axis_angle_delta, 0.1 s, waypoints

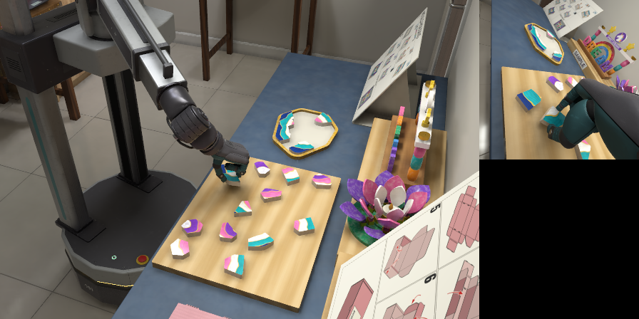R 603 -156 859, 0 -1 -100, 55 83 -1, 10, tips 15 24 122, 15 66 123, 7 32 71, -8 28 65, -17 31 57. Base. Camera 1160 -957 1682, -44 65 -62, 83 56 0

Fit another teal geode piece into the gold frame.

position: 1.9 7.3 0.9; rotation: 0.01 -0.02 -1.00 24.3; gripper: 0.0; thumb: 0.1 1.4 -0.4; index: 0.2 -1.4 -0.3; middle: 0.0 0.0 -0.1; ring: 0.0 0.0 -0.2; little: 0.0 0.0 0.1
base: 0.0 0.0 0.0
